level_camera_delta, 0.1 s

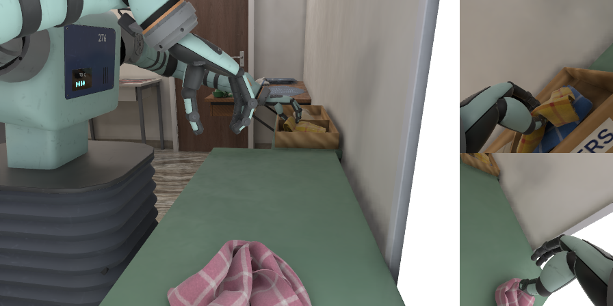R -18 94 440, 0 100 0, 96 0 27, 36, tips 13 15 105, 18 64 106, 4 63 105. L 206 237 1129, 45 89 -7, -88 45 14, 4, tips 13 -34 103, 18 -50 105, 3 -51 105. Base. Camera 297, 0 29 96, 100 1 0

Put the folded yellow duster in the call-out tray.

R500500500500500500501t500500500i500500500m500499500 L501498500500500503514t500511502i500496500m500496501 B500500500
